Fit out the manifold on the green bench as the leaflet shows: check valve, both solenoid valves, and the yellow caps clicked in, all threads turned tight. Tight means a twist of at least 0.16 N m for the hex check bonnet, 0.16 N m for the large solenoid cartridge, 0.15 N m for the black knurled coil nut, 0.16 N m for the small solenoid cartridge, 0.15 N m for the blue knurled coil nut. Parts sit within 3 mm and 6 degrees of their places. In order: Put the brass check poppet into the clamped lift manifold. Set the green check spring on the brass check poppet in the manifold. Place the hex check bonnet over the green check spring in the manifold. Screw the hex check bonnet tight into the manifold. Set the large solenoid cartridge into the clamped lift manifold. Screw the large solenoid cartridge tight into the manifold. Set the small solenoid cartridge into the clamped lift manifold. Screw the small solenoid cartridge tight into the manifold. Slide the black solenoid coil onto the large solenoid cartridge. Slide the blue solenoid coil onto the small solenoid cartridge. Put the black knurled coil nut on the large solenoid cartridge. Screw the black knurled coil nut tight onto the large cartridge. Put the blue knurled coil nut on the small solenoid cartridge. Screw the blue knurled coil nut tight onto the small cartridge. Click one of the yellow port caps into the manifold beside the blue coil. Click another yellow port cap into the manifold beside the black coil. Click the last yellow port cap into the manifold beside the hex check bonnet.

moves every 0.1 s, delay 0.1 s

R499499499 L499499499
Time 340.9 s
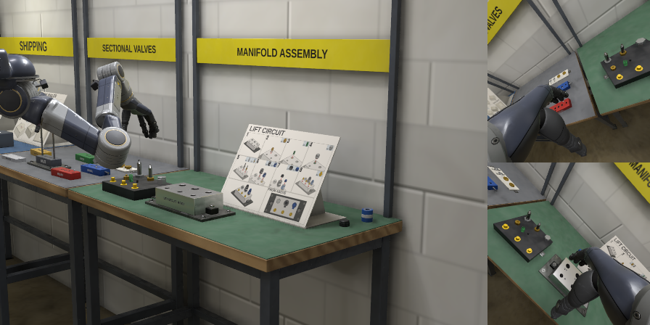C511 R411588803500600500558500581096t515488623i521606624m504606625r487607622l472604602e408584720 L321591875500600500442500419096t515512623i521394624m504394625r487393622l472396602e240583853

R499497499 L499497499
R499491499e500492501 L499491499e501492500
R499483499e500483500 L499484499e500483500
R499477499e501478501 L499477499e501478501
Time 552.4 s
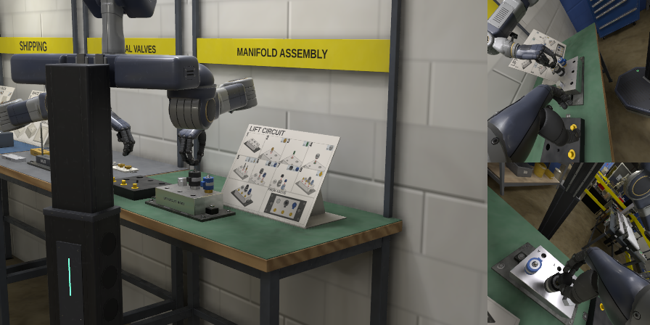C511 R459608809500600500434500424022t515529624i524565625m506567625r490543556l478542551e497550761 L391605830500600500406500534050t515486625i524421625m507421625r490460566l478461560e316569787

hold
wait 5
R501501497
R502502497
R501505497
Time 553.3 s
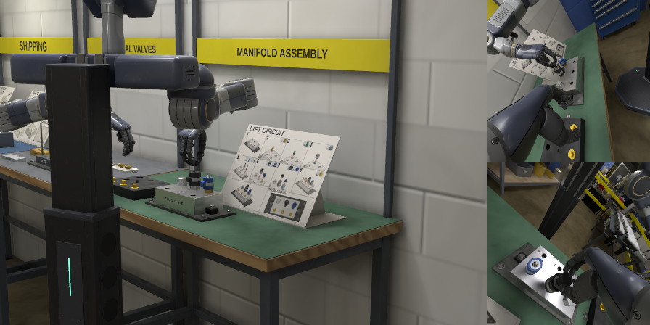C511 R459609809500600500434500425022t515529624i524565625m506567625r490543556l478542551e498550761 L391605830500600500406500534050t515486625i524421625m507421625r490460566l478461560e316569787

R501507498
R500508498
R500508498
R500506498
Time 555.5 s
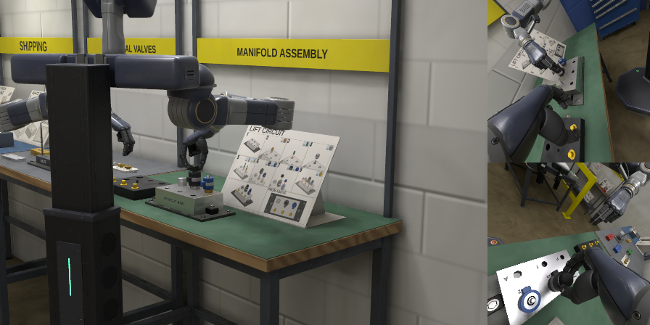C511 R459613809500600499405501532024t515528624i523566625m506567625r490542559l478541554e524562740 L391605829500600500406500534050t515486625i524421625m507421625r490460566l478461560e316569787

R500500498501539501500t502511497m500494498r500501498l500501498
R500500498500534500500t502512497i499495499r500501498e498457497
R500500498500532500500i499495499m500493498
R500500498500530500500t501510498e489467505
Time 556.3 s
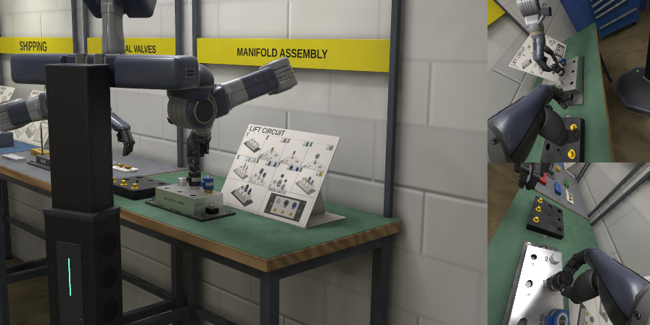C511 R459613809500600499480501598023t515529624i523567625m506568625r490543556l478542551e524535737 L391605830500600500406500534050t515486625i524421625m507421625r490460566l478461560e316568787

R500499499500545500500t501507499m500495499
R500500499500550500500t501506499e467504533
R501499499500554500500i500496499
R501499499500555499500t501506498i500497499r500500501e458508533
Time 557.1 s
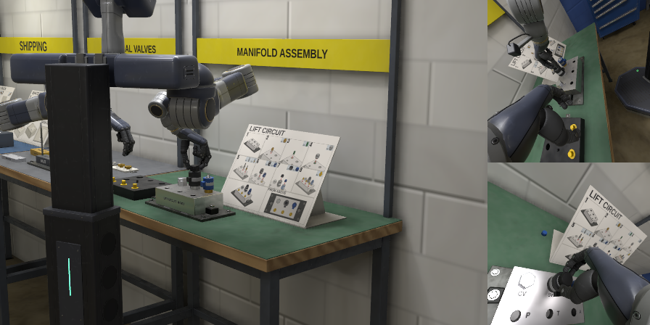C511 R459613809499600501597500526025t515527625i524566626m506567626r490542558l479541552e497541760 L391605830500600500406500534050t515486625i524421625m507421625r490460566l478461560e316568787

R501499498499529500500t501503499i500499499m500498499e476493507
Rt500501500i500499500m500499500r500500499
R500499497500498500500t500499500i500501500m500501500l500500499
R501499497500484500500t500497500i500502500m500502500
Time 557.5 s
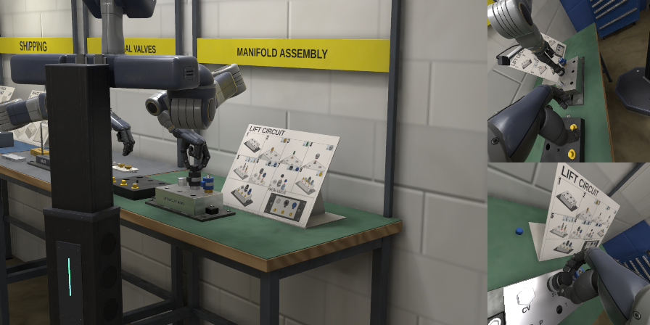C511 R459613809500600500600500492026t516526625i524567626m506568626r490542558l479541553e488541763 L391605830500600500406500534050t515486625i524421625m507421625r490460566l478461560e316568787

R501499498500472500500t500496500i500504500m500504500e513488493
R500499499500460500500t499494500i500505500m500505500r500500501l500500501
R500500498500451500500r500500503l500499504e530484483
R500500498501448501500t500498500r500500504l500499503
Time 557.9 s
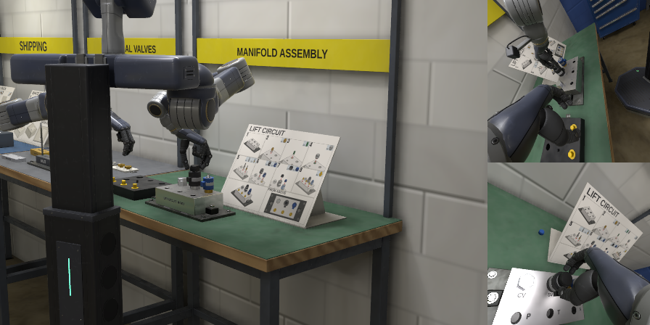C511 R459613809500600499592500539035t515521625i524571626m506572626r490542558l478541553e494536760 L391605830500600500406500534050t515486625i524421625m507421625r490460566l478461560e316568787

R501499498501447501500r500500504e537488474
R501499498500447500500r500500503l500500502e538489470
R501500497500448500500
R500500498500450501500r500500502e534500469
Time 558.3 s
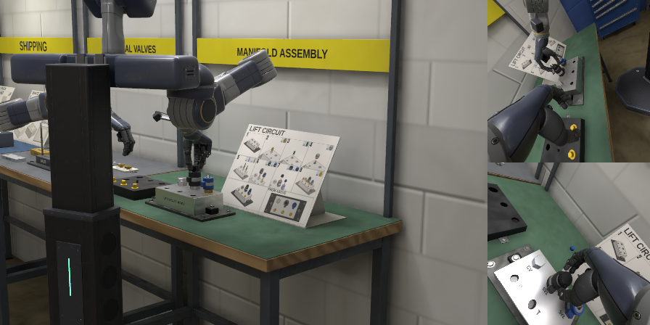C511 R459613809500600499536501593038t515520625i524573626m506573626r490541563l478540556e510530749 L391605830500600500406500534050t515486625i524421625m507421625r490460566l478461560e316568787

R500499498500452501500l500500502e523494473
R501499499500460501500e515493480
R501499500501468501500r500499501l501500501
R501499500501471501500l501500501
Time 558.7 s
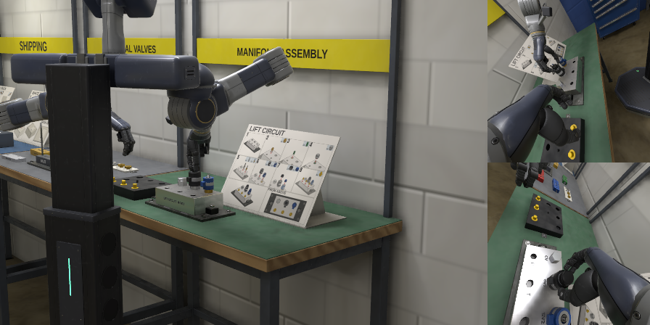C511 R459613808501600499471501596038t515520625i524573626m506573626r490541565l478540558e521528738 L391605830500600500406500534050t515486625i524421625m507421625r490460566l478461560e316568787

R501499499500471501500r500499501
R501499499500470501500l500499501e518549494
R501499499500469500500e514561497
R501500499501467500500e504561502
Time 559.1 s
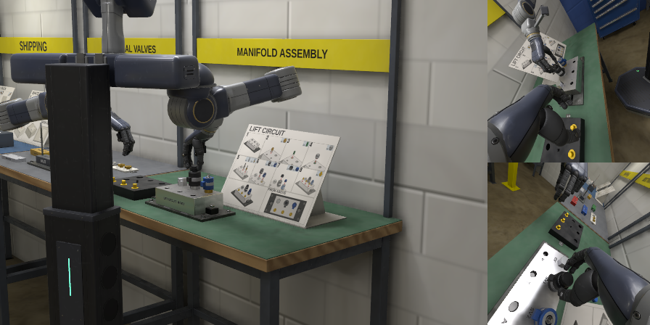C511 R459613809500600499433500574038t515520625i524573626m506573626r490540566l479539559e528541735 L391605830500600500406500534050t515486625i524421625m507421625r490460566l478461560e316568787

R501500499501461500500e493558509
R501500499500454500500
R500500498500449500500
R500499499500446500500e465501538
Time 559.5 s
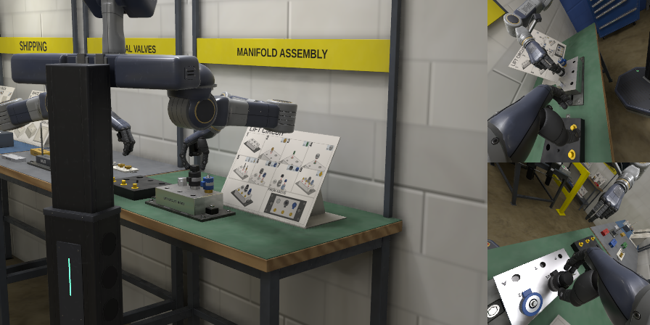C511 R460613809499600500402499522038t515520625i524573626m506573626r490540566l478539560e526564738 L391605830500600500406500534050t515486625i524421625m507421625r490460566l478461560e316568787

R500500499500446499500e459490540
R500499500501447499500t500504500i500496500m500496500e453486540
R500498500501454499500t500506500i500494500m500494500
R500497499501463499500t500506500i500494500m500494500
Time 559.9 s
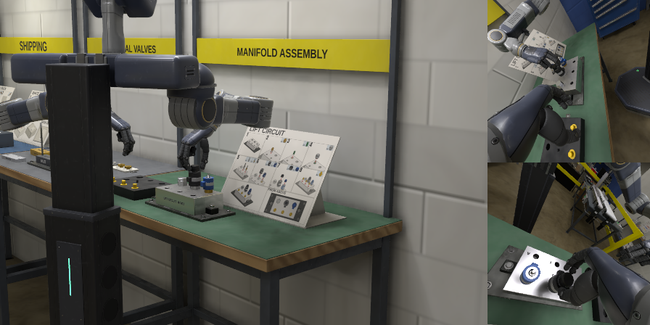C511 R459614809499600500416499446034t516522625i524571626m506572626r490540566l478539560e509562754 L391605830500600500406500534050t515486625i524421625m507421625r490460566l478461560e316568787

R501499499500477499500t500503499i500498499m500498499
R501499499t500507498i499497499m500497498r500500499l501500499
Rt500512497i499495499m500495498r500500497l501500497
Rt500514497i499495499m500495498
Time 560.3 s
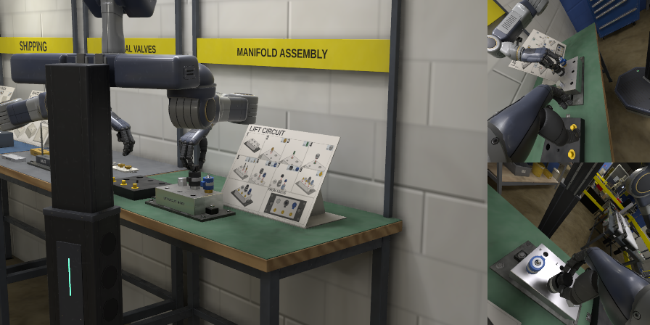C511 R459613809498600499434498425025t516526624i523566625m506567625r490540565l479539559e499560760 L391605830500600500406500534050t515486625i524421625m507421625r490460566l478461560e316568787

Rt500510498i500497499m500496499r500500497l501500497
Rt499510498i500496499m500495499r500500497l501501497
R500499498501504499500
R500499498501514499500r500500497l500500498e514498493
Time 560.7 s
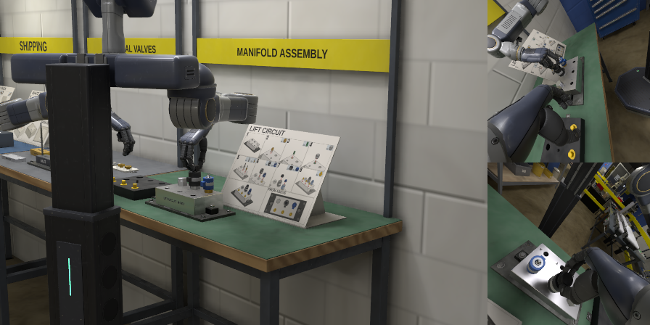C511 R459613809500600499433499426024t517527624i524565625m506566625r490540561l479540555e498560761 L391605830500600500406500534050t515486625i524421625m507421625r490460566l478461560e316568787

R500499498500528500500t500509498i499497500m500496499r500500497l500500498
R501499498500542500500t500508498i499498500l500500498
R501500498501550500500t500507499i499499500m499497499r499501498l500501498e545508465
R500500498501553501500t500505499m499498499l500501499
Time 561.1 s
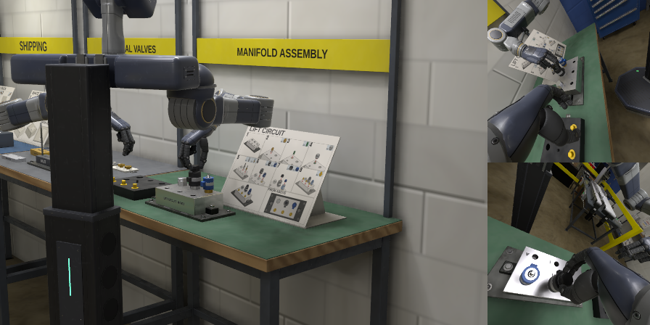C511 R459613809501600500406501466024t516527624i524565625m507567625r491540558l479540553e510562754 L391605830500600500406500534050t515486625i524421625m507421625r490460566l478461560e316569787

R500500498500553501500r499502500l500501500e536500463
R500500498500551500500t501504499l500500501e529488468
R500500499500547500500r500501501e521474476
R501500499501541500500r500500501l500500501
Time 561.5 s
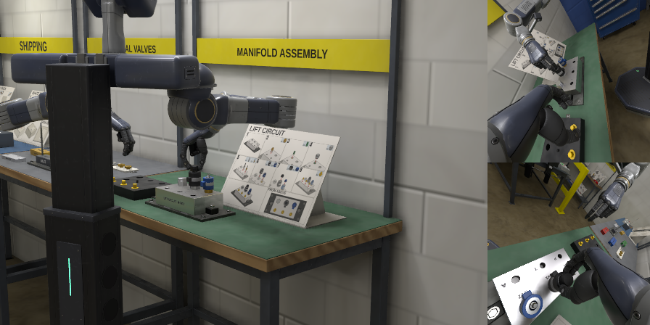C511 R459613809500600499409500541024t515527625i523565625m506567625r490542558l478541553e526560738 L391605829500600500406500534050t515486625i524421625m507421625r490460566l478461560e316568787

R501500498501536500500t501506498i500498499m500497499e506466490
R501500498500534500500t501507498i500497499m500496499
R501500498500533500500t501507498r500501499l501500499e495475503
R501500498500533500500t501510498i499495499m500493498r500501498
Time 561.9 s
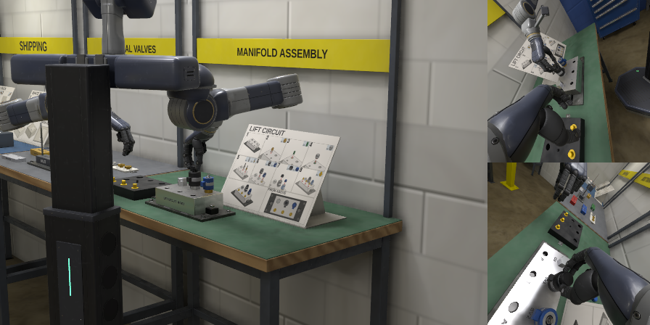C511 R459613809500600500443500582024t516528624i524566625m506568625r490542559l478541553e529545734 L391605830500600500406500534050t515486625i524421625m507421625r490460566l478461560e316569787

R501500498500533500500t502512497i499493498m500492497l500501498e491490510
R501500498500535499500r500501498
R501500499500540499500t502510497
R501499499500545499500e475499529
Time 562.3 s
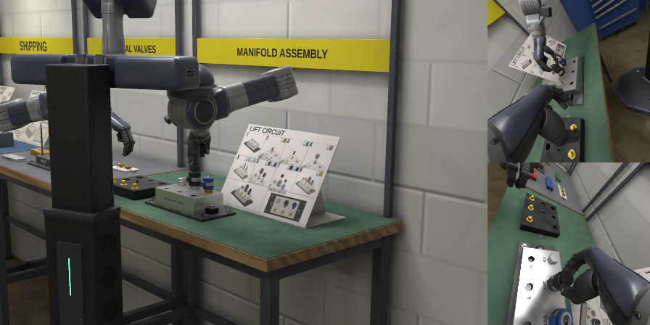C511 R459613809499600500491500600023t516529624i524566625m506567625r490543557l478542551e525541738 L391605830500600500406500534050t515486625i524421625m507421625r490460566l478461560e316569787

R501499499500550499500t501509498i499494499m500493498
R501499499500553499500t500510498e462505536
R501499499500554499500e458506534
R501499498499555499500
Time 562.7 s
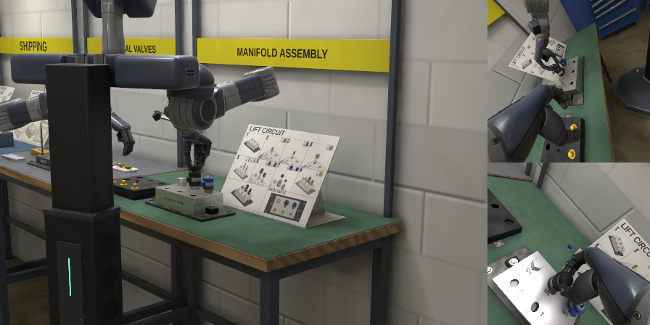C511 R459613809499600500561500579023t517528624i524565625m506567625r490543556l478542551e513542751 L391605830500600500406500534050t515486625i524421625m507421625r490460566l478461560e316568787

R501499498499555499500t500507498i499497499m500496499e458514526
R501500498499553499500t500504499i499498499m500497499e459502520
R501499497500544499500r500500501l501500501e464488513
R501499497500532500500t500503499m500498499e474490508
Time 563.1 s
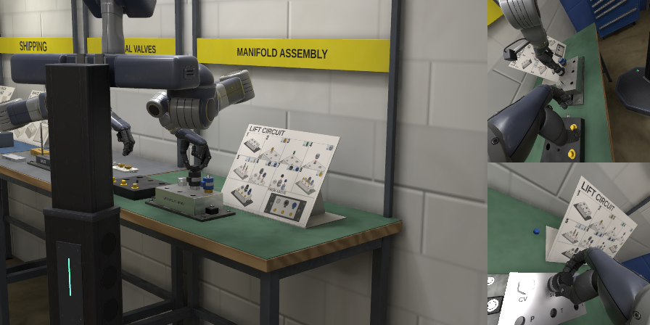C511 R459614810500600500599500511024t517527624i523566625m506567625r490543556l478542551e495545762 L391605830500600500406500534050t515486625i524421625m507421625r490460566l478461560e316568787

R500499497500516500500t500502500i500499500m500499500r500499500l500499500
R500499497500500500500t499500500i500501500m500501500r500500499l500500499
R500499497500486500500t499498500i500502500m500502500
R500499498500475500500t499497500i500503500m500503500e512490494
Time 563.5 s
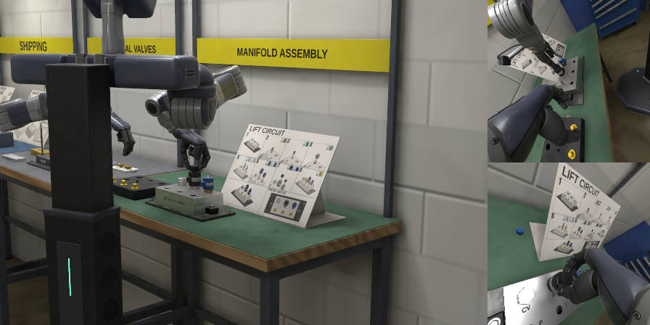C511 R459614809500600500600500495026t518527625i524567625m507568625r490542556l478541551e489542764 L391605830500600500406500534050t515486625i524421625m507421625r490460566l478461560e316568787

R501499498500461500500t499496500i500504500m500505500
R501499498500451500500t499496500i500505500r500500503l500499504e531484483
R501500498500448500500t499497500i500503500m500502500r500499504l500499503e534484479
R501500499500447500500t499498500r500498507l501498506
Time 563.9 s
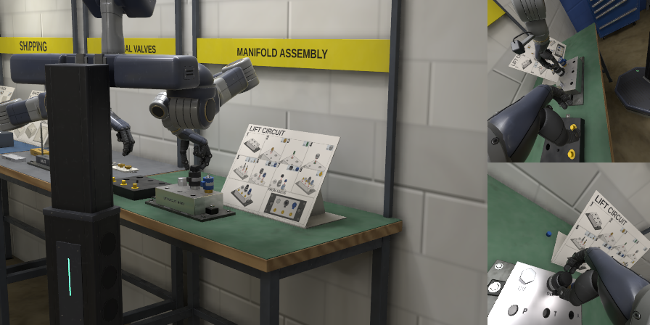C511 R459613809500600500585500553035t516522624i524572625m507573625r490543558l478541553e498536759 L391605829500600500406500534050t515486625i524421625m507421625r490460566l478461560e316568787

R500499498500447501500t499499500l500499503e540491470
R500499498500447501500r500501503l500500503e539493467
R500499498501449501500r500500502l500500502
R500499498500451501500r500500502e527496471
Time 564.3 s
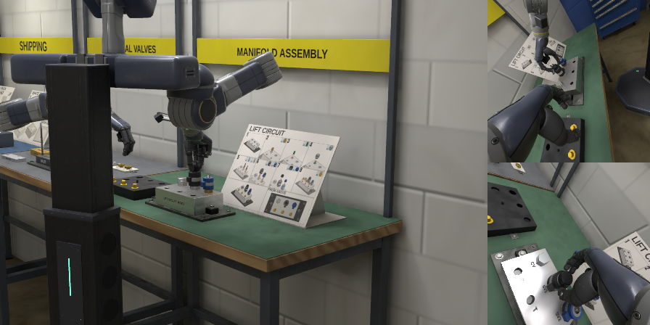C511 R459614809500600499521501598037t515521624i524573625m507573625r490542563l478540557e514532747 L391605830500600500406500534050t515486625i524421625m507421625r490460566l478461560e316568787

R501499498500458501500r500499502e517494478
R501498500501466501500l501500501
R501499500501471501500
R501500500501471501500
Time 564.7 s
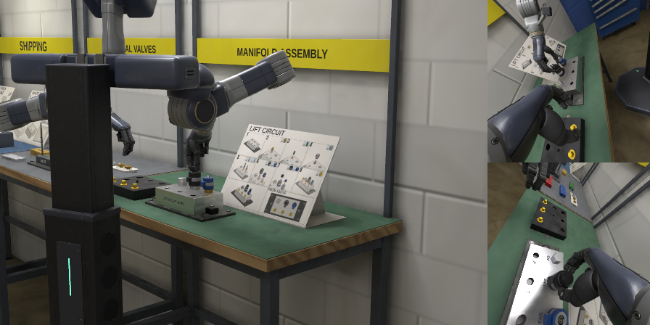C511 R459613808500600499463501593037t515521624i524573625m507573625r490541566l479540559e523531737 L391605830500600500406500534050t515486625i524421625m507421625r490460566l478461560e316568787

R501499499500470500500l500499501e516543494
R501499499500469500500e514553495
R501499498501468501500e506558500 Le501500501
R500500499501462500500e495559507
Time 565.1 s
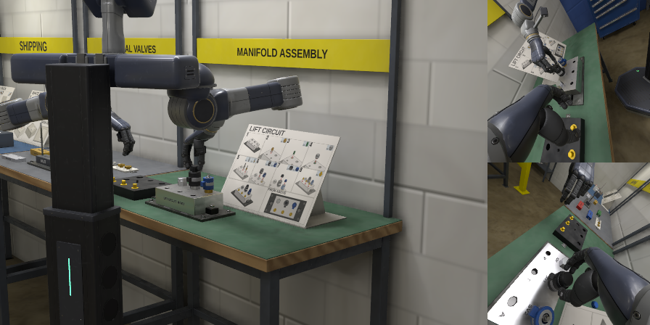C511 R459613809500600500426500568037t515521624i524573625m507573625r490541566l479539560e529547734 L391605830500600500406500534050t515486625i524421625m507421625r490460566l478461560e316568787

R501500499500455499500
R501500499500450499500
R500499499500447500500
R500500499500446500500e460495540
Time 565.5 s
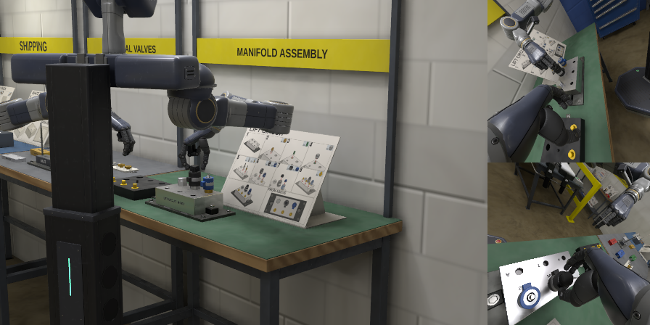C511 R460613809500600500400500506037t515521624i524573625m507573625r490541566l479539560e523565741 L391605830500600500406500534050t515486625i524421625m507421625r490460566l478461560e316568787

R500499499500446499500t500501500i500499500m500499500e454484540
R500498500501452499500t500505500i500495500m500495500
R500498500501461499500
R501499499500474499500t499505500i500495500m500495500
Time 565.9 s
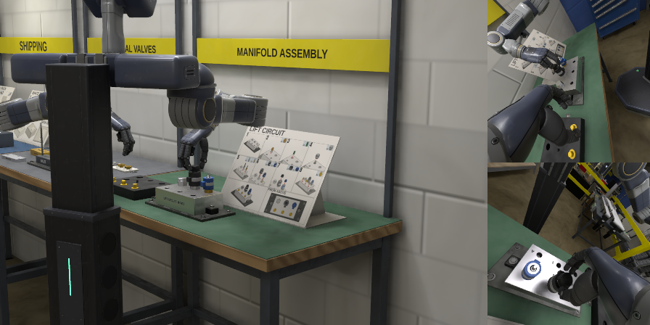C511 R459614809498600500423499437031t516523624i524570625m507570625r490541566l479539560e506562757 L391605830500600500406500534050t515486625i524421625m507421625r490460566l478461560e316568787

Rt499501500i500499500m500499500
Rt499506498i500498499m500499499r500500499l500501499
Rt500511497i499496499m500497498r500500497l501500497
Rt500508498i500498499m500498499
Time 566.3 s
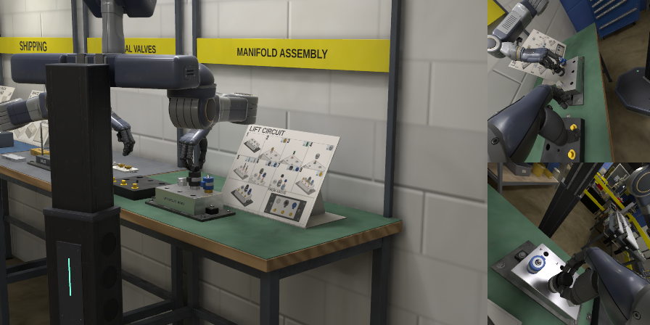C511 R459614809499600499434499425026t516526624i524566625m506568625r490541565l478539559e499561760 L391605830500600500406500534050t515486625i524421625m507421625r490460566l478461560e316568787

Ri500498499m500497499r500500497l501501497
R500498498501502500500t500508498i500497499m500496499r500500497l501500497
R500498498501512500500e512500494
R500499498500525500500t500510498i499496500r500500497l500500498
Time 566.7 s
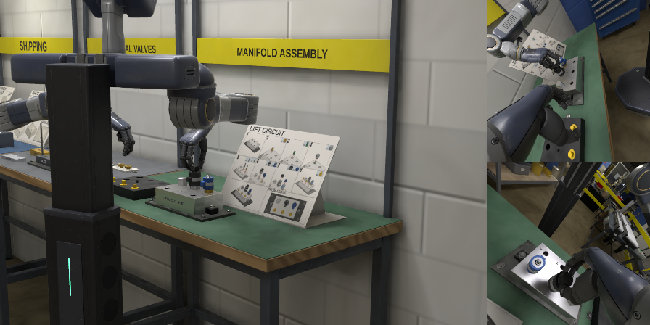C511 R459614809499600500431500428025t516526624i524566624m507567625r490541561l479539555e499560760 L391605830500600500406500534050t515486625i524421625m507421625r490460566l478461560e316568787

R500499497500539500500m499495499r500500497l500500498e537504477
R500499497500549500500l500500498
R500499498500553500500t500510498i500496499r500501498l500501498
R500500498501554500500t501512497i500495498m500494498e538502462
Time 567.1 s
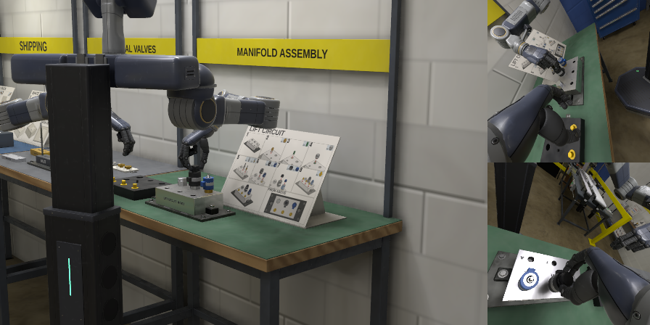C511 R459614809500600499402500481024t515527624i523565625m506567625r491540558l479539553e514562750 L391605830500600500406500534050t515486625i524421625m507421625r490460566l478461560e316569787

R500500498501551500500t501513497m500493498r499501498
R500499499500548501500t502514497i499495499r499501499l500501499e523479473
R501499499500543501500i499495499m500492498
R501500499501537500500r500502499l500501499e508465489
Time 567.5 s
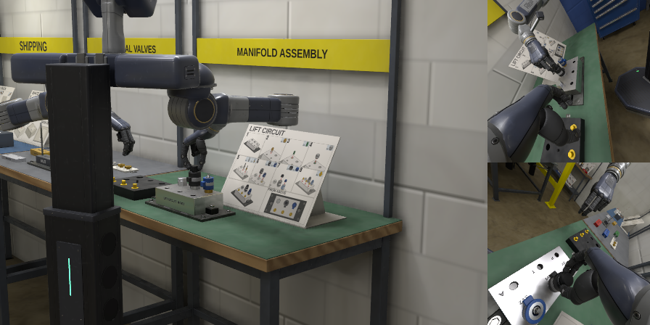C511 R459613809500600499415500553023t515528624i524565625m506567625r490542557l478541552e528559736 L391604830500600500406500534050t515486625i524421625m507421625r490460566l478461560e316568787

R501500499500533499500t502511497m500494498
R501500498500533500500t502509498i499496499e496473502
R501500498500533500500t502507498m500495498e494485505
R501500498500533500500t502506498
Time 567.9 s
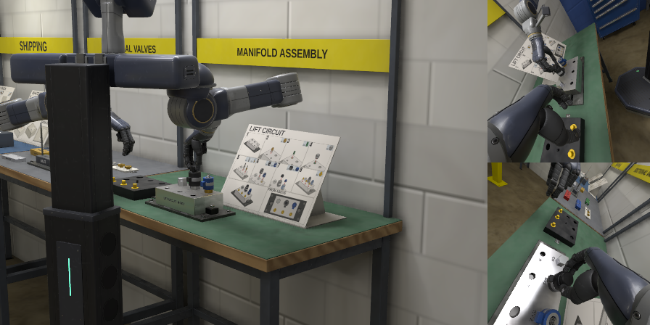C511 R459613809499600500451500587024t515528624i524565625m507568625r490543556l478542551e529545734 L390605830500600500406500534050t515486625i524421625m507421625r490460566l478461560e316568787

R501500498500535499500t502506499i499496499
R501500499500539499500t502507499m499493498
R501500499500544500500t502511497i499493498m499491497
R501500499500549500500t501511497e470502533
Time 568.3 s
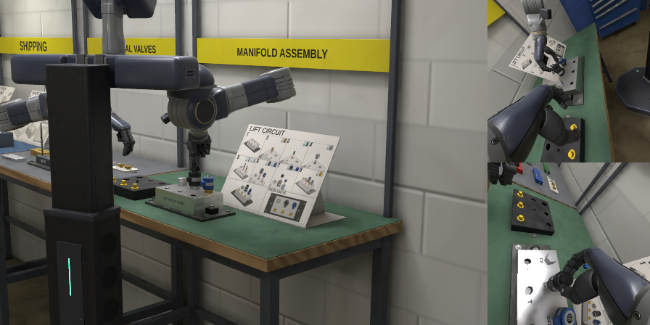C511 R459614809499600500504500600024t516528624i524566625m506567625r490543556l478542551e524542740 L391605830500600500406500534050t515486625i524421625m507421625r490460566l478461560e316569787

R501500499500553499500t501510498m500492498
R501499499499554499500i499494499m500493498e457506536
R501499499499554499500
R501499498499554499500t500509498i499495499m500494498e457512527
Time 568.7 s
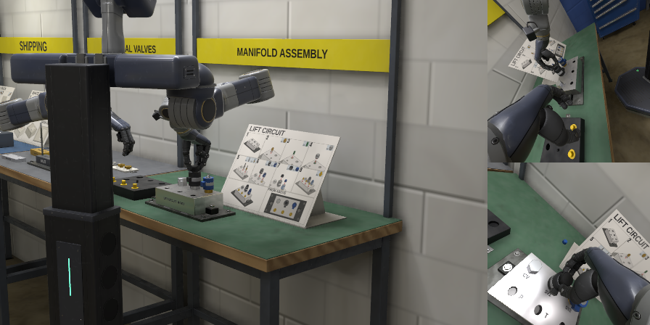C511 R459614809499600500573501568024t516527625i524565625m506567625r490543556l478542551e510543754 L391605830500600500406500534050t515486625i524421625m507421625r490460566l478461560e316568787

R501500497500554499500t500508498i499497499m500496498e458500521
R501500497500546499500t500506498i499498499e461487515
R500499497500535500500t500504499m500498499r500500501l500500501e469487510
R500499498500519500500t500502500i500499500m500499500r500500501
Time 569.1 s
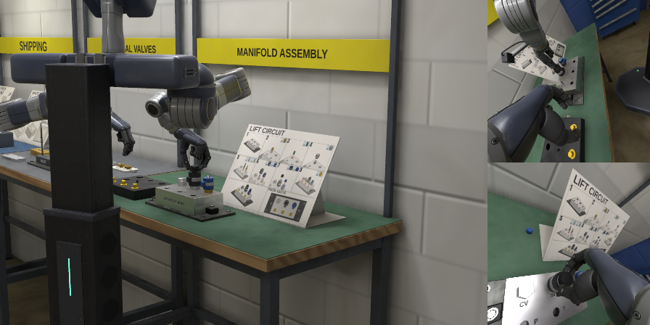C511 R459614809500600500600500501024t517527624i524566625m507567625r490543556l478542551e492543763 L391605830500600500406500534050t515486625i524421625m507421625r490460566l478461560e316568787

R501499498500503500500t500499500i500499500m500500501r500500499l500500499
R501499497500489501500t500498500i500501500m500501500r500500499l500500499
R500499498500477501500t499497500i500503500m500503500e512490494
R500499498500464500500t499496500i500504500m500504500
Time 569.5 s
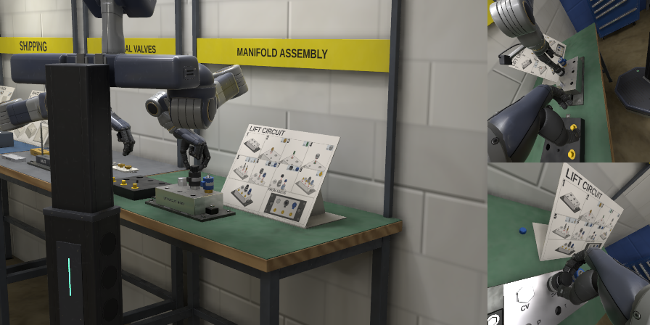C511 R459614809500600500600500501028t517525625i524567625m507568626r490543556l478542551e490541763 L391605830500600500406500534050t515486625i524421625m507421625r490460566l478461560e316568787

R501500499501453500500t499496500i500505500m500504500r500498503l500500501e527484485
R501500498500447500500t499497500r500498506l501498505
R501499498500446500500r500499505l501499504e537486475
R500499498500447501500r500499503l501498506e538487471
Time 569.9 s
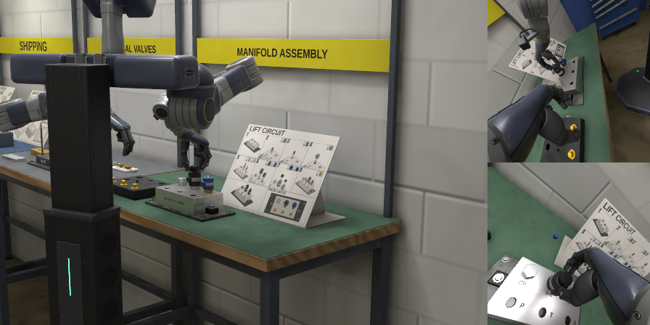C511 R459614809500600499575500566036t516521625i524572625m507572626r490541560l478540553e501535757 L391605830500600500406500534050t515486625i524421625m507421625r490460566l478461560e316568787

R500499498500447501500t499500500r500500502
R500499498501448501500r500500502l500499504e536498468
R500500498501450501500r500500502e529496470
R501499498500457501500r500500502e518494477
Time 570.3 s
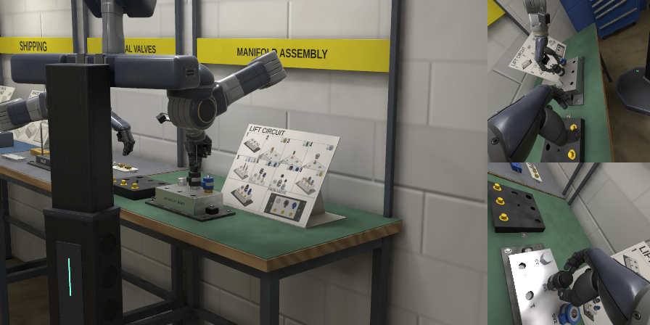C511 R459614809500600499506501600037t515521625i524573625m507572625r490541563l478539558e517531744 L391605830500600500406500534050t515486625i524421625m507421625r490460566l478461560e316568787

R501499499500465501500r500500502
R501498500501470501500r500500502
R501499499501471501500
R501499499501471500500r500499501e517541493
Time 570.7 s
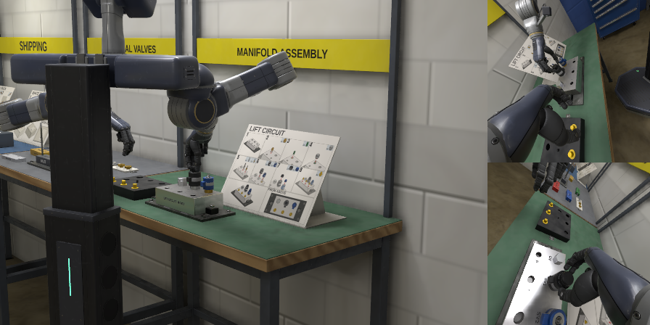C511 R459614809500600499455501589037t515521625i524573625m507573626r490541565l478539559e524531736 L391605830500600500406500534050t515486625i524421625m507421625r490460566l478461560e316569787

R501500499501469500500e515553495
R501500499500468500500e508557499
R501499499500464500500e497561506
R501499499500456500500
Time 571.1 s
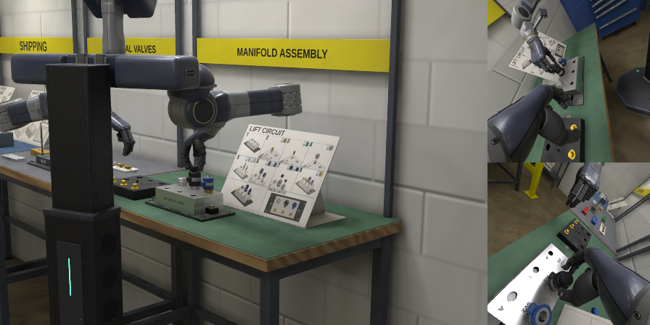C511 R459614809500600500420500560037t515521625i524573625m507573626r490540566l478539559e529551734 L391605830500600500406500534050t515486625i524421625m507421625r490460566l478461560e316569787

R501500498500450500500
R500500499501447500500
R499500499501447500500e461497541
R500500499500447499500e455484542
